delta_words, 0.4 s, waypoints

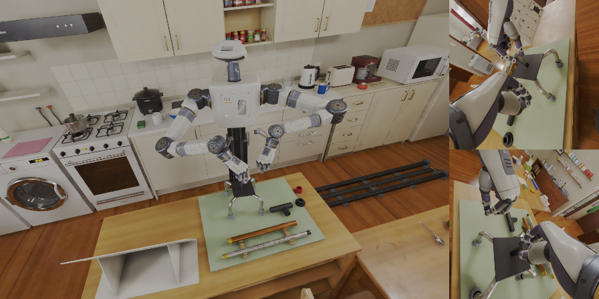R 31 730 730, 5 100 -4, 88 -6 -47, 10, tips 12 37 125, 22 62 126, 2 61 127, -10 40 66, -21 39 59. L 143 753 811, 0 100 0, 61 0 79, 0, tips 15 -41 124, 24 -50 125, 6 -49 125, -10 -41 60, -21 -41 55. Base. Camera 927, -5 59 80, 100 8 0

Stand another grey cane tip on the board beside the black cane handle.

R left 1 up 6 near 1 tipaway 1 close 10t501518494i499490497m501490496r500500500l500500501 L near 1 tipaway 0t500496499i499502499m500502499r500500500l500500500 B500501500
